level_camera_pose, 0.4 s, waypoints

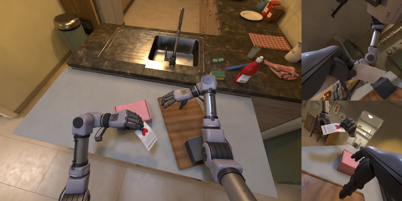R 125 618 340, -38 91 -13, -91 -40 -8, 96, tips 15 -12 123, 26 106 124, 5 106 126, -16 106 122, -39 98 105. L -47 523 181, 88 47 -10, -47 88 5, 0, tips 15 -39 123, 21 -50 125, 5 -51 125, -11 -46 120, -28 -48 109. Base. Head 0 58. Camera 1597, 0 85 53, 100 0 0
R531654335462591487409460492096t500500500i500500500m500500500r500500500l500500500 L488631295588547490453588505000t500500500i500500500m500500500r500500500l500500500 B500500500 E500500

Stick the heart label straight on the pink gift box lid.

R531654335461591487409460492096i500499500l499503498 L489631295588547490453588505000t502492497i499506498m500503499r500501500 B495501519
